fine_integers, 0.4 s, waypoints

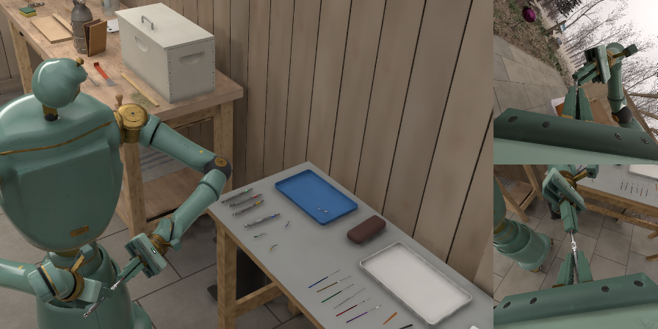R 588 -74 240, -23 63 -74, 84 51 18, 9. L 552 -8 226, 50 -86 8, -60 -28 75, 4. Camera 1563 -346 1291, -67 47 -57, 56 83 2
58801,-7387,24019,-11652,-22347,-6622,923,55222,-838,22552,15699,-1552,10008,378

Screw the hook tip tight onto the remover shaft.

58802,-7346,24108,-11646,-22309,-6673,0,55167,-932,22523,15124,-8835,16474,0
